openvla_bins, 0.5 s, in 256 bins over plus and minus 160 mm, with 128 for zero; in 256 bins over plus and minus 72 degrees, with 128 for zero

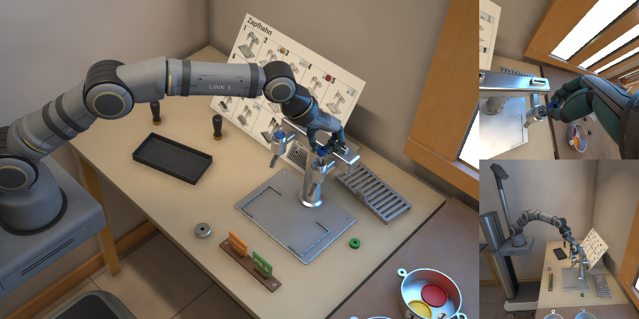R 177 -26 1257, -1 68 74, 100 2 -1, 15, tips 13 25 105, 20 51 106, 6 53 105. Base. Camera 1198, 1 -68 -73

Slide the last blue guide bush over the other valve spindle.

128 131 131 128 128 128 0 128 128 128 128 128 128 128 128 128 128 128 128
